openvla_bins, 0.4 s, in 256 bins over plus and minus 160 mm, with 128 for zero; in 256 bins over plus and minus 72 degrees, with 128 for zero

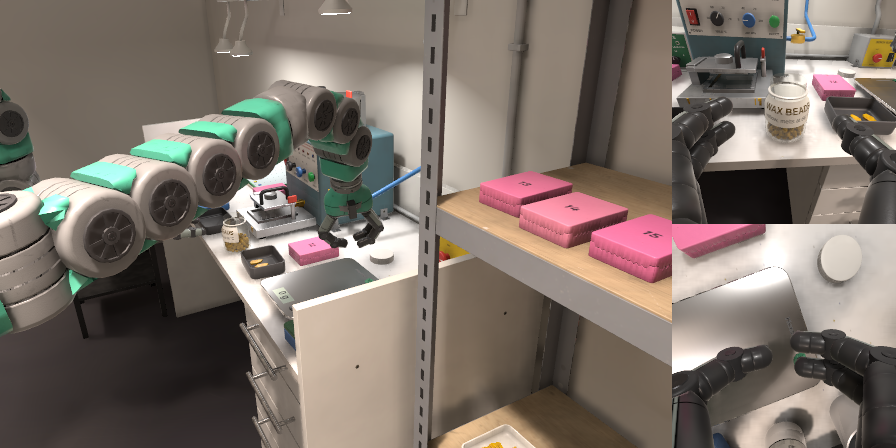R 33 42 1069, 9 78 62, 98 -19 9, 15, tips 0 -18 130, 12 13 130, -12 16 131. L -328 -1 1225, 93 -4 37, 36 35 -86, 86, tips 0 52 146, 12 -51 147, -12 -51 147. Camera 542, -4 -92 -39

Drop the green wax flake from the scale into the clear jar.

149 171 130 125 128 128 59 128 127 127 128 131 128 128 128 128 128 128 128 128 128 128 174 128 128 128 128 128 128 128 128 128
